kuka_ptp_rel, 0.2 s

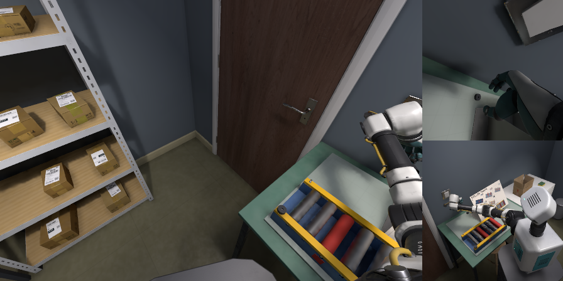R joints 23 58 63 11 -94 51, 310 -750 152, -35 -1 -94, 9 -100 -3, 42, tips 15 18 125, 24 75 125, 6 75 125, -10 40 66, -21 39 60. Torso joints 448. Base. Camera 71 -24 653, 69 -14 -71, -20 -98 0

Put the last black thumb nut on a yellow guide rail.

PTP_REL {A1 -3.92, A2 1.55, A3 -1.03, A4 3.68, A5 2.20, A6 9.65}
GRIP(41.4)
